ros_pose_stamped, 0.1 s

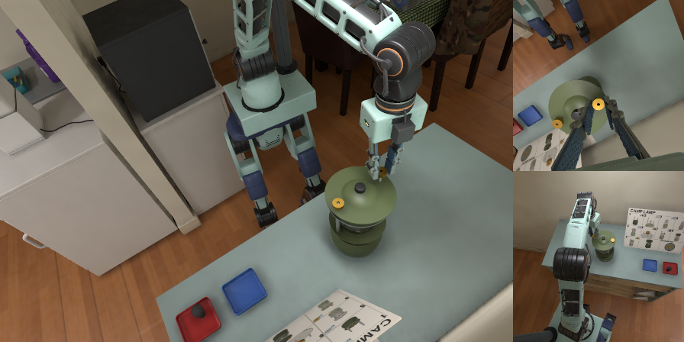R 531 112 1124, 1 -1 -100, 12 99 -1, 25. Base. Camera 878 -192 1706, -63 7 -77, 34 92 -20
pose: {position: {x: 0.5309, y: 0.1119, z: 1.1236}, orientation: {x: 0.059, y: 0.998, z: -0.005, w: 0.006}}
gripper: {position: 0.0246}
base: {forward: 0.0000, left: 0.0000, turn_left: 0.000}

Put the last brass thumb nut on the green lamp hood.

pose: {position: {x: 0.5318, y: 0.1116, z: 1.1156}, orientation: {x: 0.059, y: 0.998, z: -0.005, w: 0.006}}
gripper: {position: 0.0171}
base: {forward: -0.0001, left: 0.0002, turn_left: 0.000}
